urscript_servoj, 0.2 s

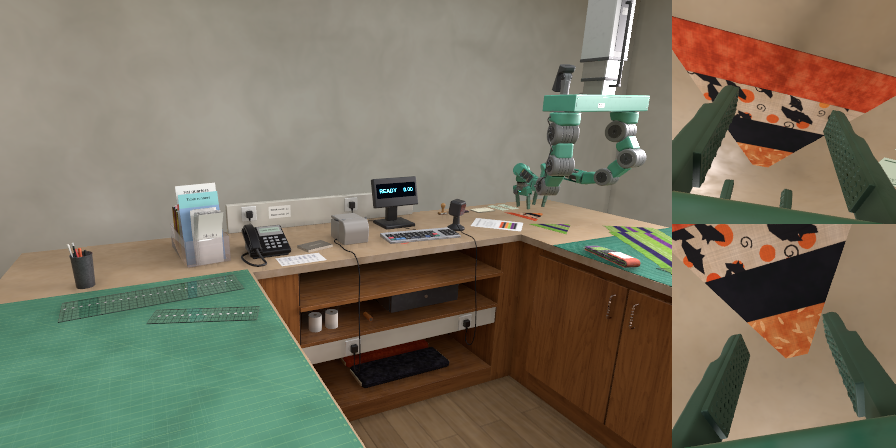R joints -3 -29 62 64 152 117 56, 416 -164 61, 0 20 -98, 100 -2 0, 62. L joints -27 -5 32 73 151 117 78, 418 -30 63, 0 -20 -98, 100 -2 0, 72. Torso joints 492. Base. Camera -1545 2276 688, 87 -43 -26, -44 -90 0
servoj([-0.0553, -0.5127, 1.0739, 1.1142, 2.6587, 2.0434, 0.9845]) # right
rq_move(104) # right
servoj([-0.4776, -0.0824, 0.5657, 1.2750, 2.6370, 2.0489, 1.3658]) # left
rq_move(79) # left
set_torso([0.492])
set_base([0.000, 0.000, 0.0000])

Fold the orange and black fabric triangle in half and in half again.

servoj([-0.0749, -0.4762, 0.9944, 1.0886, 2.7177, 1.9348, 1.0468]) # right
servoj([-0.4866, -0.0502, 0.4994, 1.2297, 2.7071, 1.9259, 1.4286]) # left
